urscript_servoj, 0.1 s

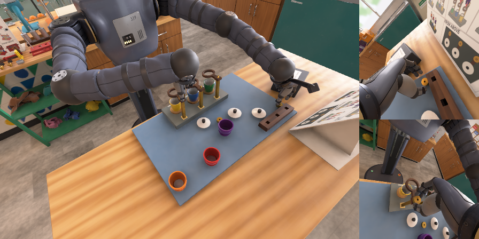R joints 86 18 -80 75 122 -96 -86, 480 -18 168, 0 0 -100, -84 55 0, 19, tips 14 29 124, 23 63 125, 6 63 126, -10 40 60, -21 40 54. L joints 79 18 -82 36 45 -95 107, 699 344 53, 0 0 -100, 0 -100 0, 36, tips 15 -21 124, 24 -72 125, 6 -72 126, -10 -40 66, -21 -39 60. Torso joints 703. Base. Camera 860 -269 589, -54 32 -78, 61 78 -10
servoj([1.5065, 0.3168, -1.4042, 1.3163, 2.1246, -1.6737, -1.4930]) # right
rq_move(205) # right
set_thumb([0.014, 0.029, 0.124]) # right
set_index([0.023, 0.063, 0.125]) # right
set_middle([0.006, 0.063, 0.126]) # right
set_ring([-0.010, 0.040, 0.060]) # right
set_little([-0.021, 0.040, 0.054]) # right
servoj([1.3773, 0.3223, -1.4359, 0.6279, 0.7836, -1.6637, 1.8730]) # left
rq_move(161) # left
set_thumb([0.015, -0.021, 0.124]) # left
set_index([0.024, -0.072, 0.125]) # left
set_middle([0.006, -0.072, 0.126]) # left
set_ring([-0.010, -0.040, 0.066]) # left
set_little([-0.021, -0.039, 0.060]) # left
set_torso([0.703])
set_base([0.000, 0.000, 0.0000])

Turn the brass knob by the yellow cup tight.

servoj([1.5033, 0.4592, -1.4025, 1.5076, 2.0721, -1.4038, -1.0947]) # right
rq_move(245) # right
set_thumb([0.015, 0.039, 0.121]) # right
set_index([0.023, 0.060, 0.124]) # right
set_middle([0.006, 0.057, 0.123]) # right
set_ring([-0.010, 0.041, 0.058]) # right
set_little([-0.021, 0.040, 0.053]) # right
servoj([1.3808, 0.3256, -1.4352, 0.6341, 0.7844, -1.6690, 1.8725]) # left
rq_move(162) # left
set_ring([-0.010, -0.040, 0.067]) # left
set_torso([0.700])
set_base([0.000, 0.000, 0.0002])
